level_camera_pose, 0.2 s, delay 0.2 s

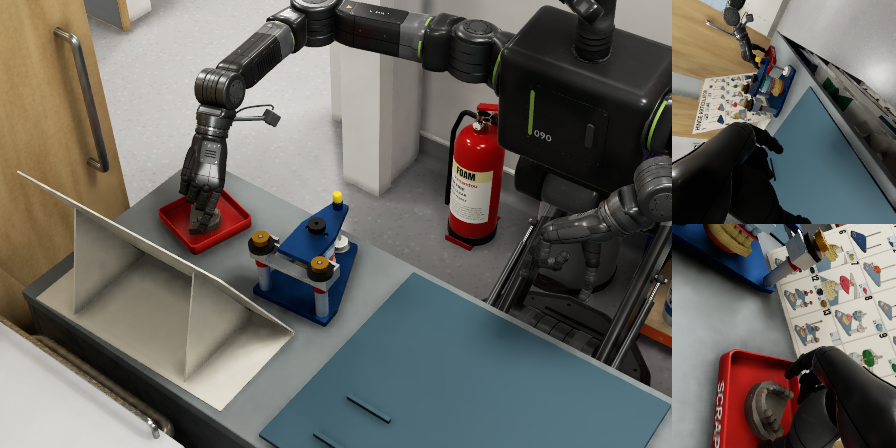R -273 1253 1356, -30 95 -2, 4 0 -100, 53, tips 15 0 124, 15 93 125, 6 45 67, -10 41 59, -22 41 53. L 305 1127 1041, -22 91 -36, 85 0 -53, 55, tips 15 1 125, 15 -95 125, 6 -44 74, -10 -41 66, -22 -39 59. Base. Camera 1293, -2 69 72, 100 2 0
R432813589470595498504500400053t500500500i500500500m500500500r500500500l500500500 L576782510478591464585500447055t500500500i500500500m500500500r500500500l500500500 B500500500

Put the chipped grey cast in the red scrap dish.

R437798589470595498504500400054t500499500i500501500m500499506r500499505l500499504 L576782510477591464585500447055
